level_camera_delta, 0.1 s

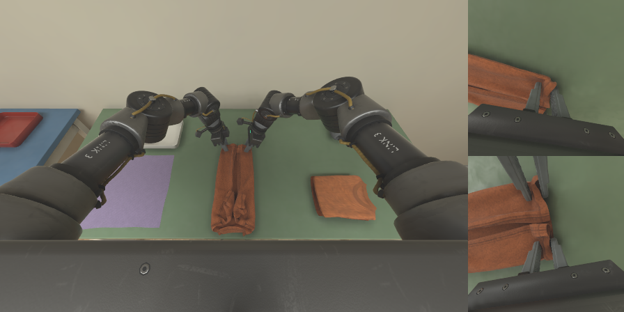R 62 678 486, -32 95 -7, 1 8 100, 21. L -39 678 491, 31 95 -10, 6 8 99, 20. Base. Head 0 57. Camera 696, 0 84 54, 100 0 0

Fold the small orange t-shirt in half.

R500502500501501499497 L500502500502501500497 B500500500 E499500
